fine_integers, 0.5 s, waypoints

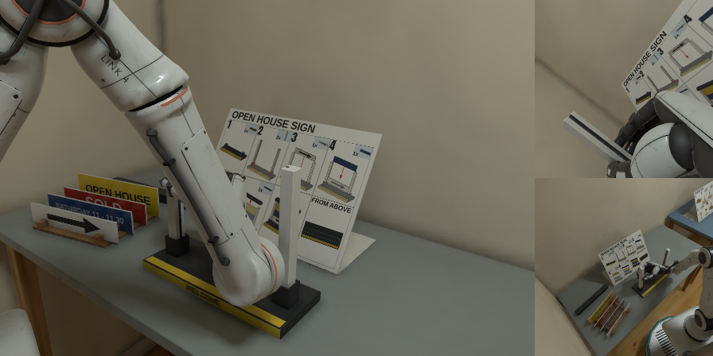R 475 190 182, -38 93 4, 92 37 8, 19, tips 23 45 178, 30 86 180, 7 84 177, -18 89 172, -39 99 155. Base. Camera 161 -524 467, 56 76 -34, 81 -59 2
47517,19003,18202,-8456,-13773,-9998,1933,2349,4451,17824,3026,8648,17967,667,8382,17682,-1776,8895,17230,-3925,9943,15501,0,0,0

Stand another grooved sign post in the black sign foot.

47514,18999,15351,-8467,-13777,-9995,438,2239,5427,17590,3013,8293,17880,667,7655,17396,-1774,8839,17251,-3930,9943,15500,-9,-1,0
